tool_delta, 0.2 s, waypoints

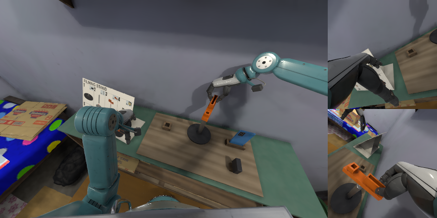R 250 359 408, -2 100 -2, -85 -1 52, 12, tips 15 33 124, 20 60 125, 4 60 125. L -143 402 262, 0 100 0, 3 0 -100, 96, tips 15 12 123, 21 -106 124, 4 -106 125. Base. Camera 638, 0 73 69, 100 0 0

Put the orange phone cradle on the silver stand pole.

R500500504500501500489t504537481i500473488m501488495 L500500500 B500500500
